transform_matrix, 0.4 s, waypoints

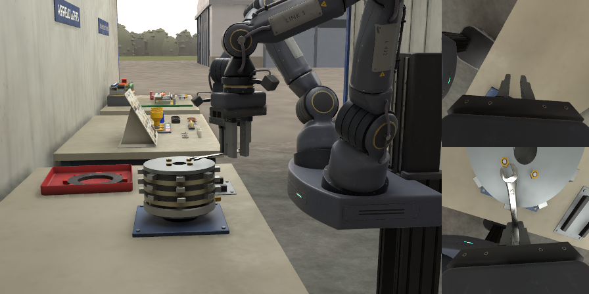R 357 -75 1014, -1 0 -100, 41 -91 0, 12. L 377 319 1087, 0 0 -100, 86 51 0, 21. Base. Camera 526 1374 1289, -10 -98 -18, -99 11 0
right matrix: 0.912 0.409 -0.005 0.357 0.409 -0.912 0.000 -0.075 -0.005 -0.002 -1.000 1.014; gripper: 0.012
left matrix: -0.507 0.862 -0.001 0.377 0.862 0.507 0.004 0.319 0.004 0.001 -1.000 1.087; gripper: 0.021
base: 0.000 0.000 0.000

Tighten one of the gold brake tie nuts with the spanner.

right matrix: 0.907 0.421 -0.003 0.364 0.421 -0.907 0.001 -0.073 -0.003 -0.003 -1.000 1.000; gripper: 0.000
left matrix: -0.507 0.862 -0.002 0.377 0.862 0.507 0.004 0.319 0.005 0.000 -1.000 1.087
